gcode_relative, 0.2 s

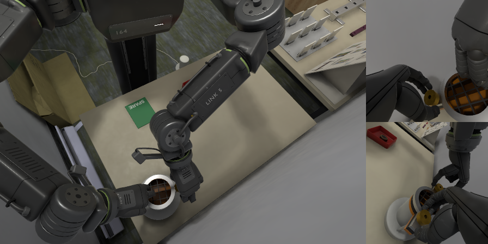R 576 -168 168, -1 -2 -100, 11 99 -2, 31, tips 13 18 104, 20 62 106, 5 61 105, -8 34 54, -18 33 48. L 596 -53 167, 0 0 -100, -99 -16 0, 30, tips 13 -18 104, 20 -61 105, 5 -61 105, -8 -34 54, -18 -33 49. Base. Camera 640 -125 722, -35 24 -90, 38 92 10

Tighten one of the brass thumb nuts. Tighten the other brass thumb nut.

T1 G91 G1 X0.0 Y0.1 Z0.4 A0.3 B-0.2 C4.5 S29.9
T1 M100 (ring) 0.0 0.1 1.0
T2 G91 G1 X-0.1 Y-0.3 Z-0.5 A-0.1 B0.1 C4.5 S30.8
